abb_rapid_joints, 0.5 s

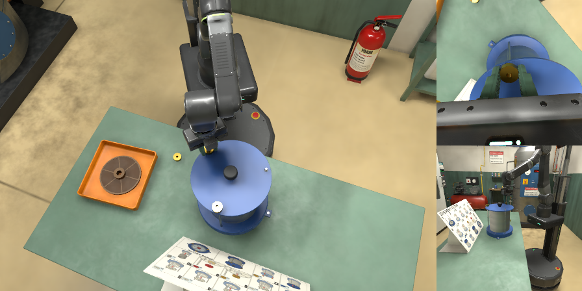R joints 5 21 98 0 61 -18, 449 -101 243, 0 0 -100, -21 98 0, 27. Torso joints 466. Base. Camera 917 -110 1170, -45 4 -89, 20 98 -6
MoveAbsJ [5.4,20.8,98.4,0.2,60.8,-17.9], vmax, fine, tool0;
g_MoveTo 26.9;
Set_torso [466.3];
Set_base [0.0,0.0,0.0];

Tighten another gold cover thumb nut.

MoveAbsJ [5.3,20.9,98.4,0.2,60.8,50.2], vmax, fine, tool0;
g_MoveTo 15.9;
Set_base [0.1,-0.1,0.0];
